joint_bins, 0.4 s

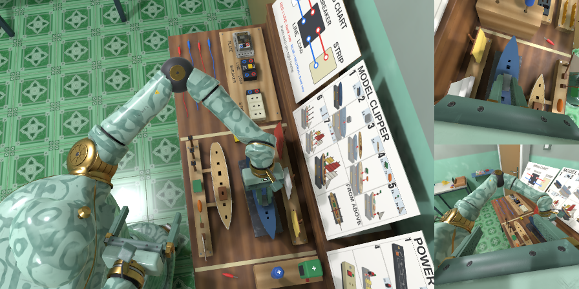R joints 107 17 -49 132 -120 76 14, 289 97 431, 11 91 -40, 99 -7 12, 110. L joints -54 129 49 97 -65 52 -65, 554 229 111, 14 -49 -86, -96 -27 -1, 17. Torso joints 248. Base. Camera 469 -38 1225, -6 36 -93, 100 9 -3

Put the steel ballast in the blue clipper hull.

128 128 128 128 128 128 128 255 126 128 127 128 128 125 128 0 128 128 128 128
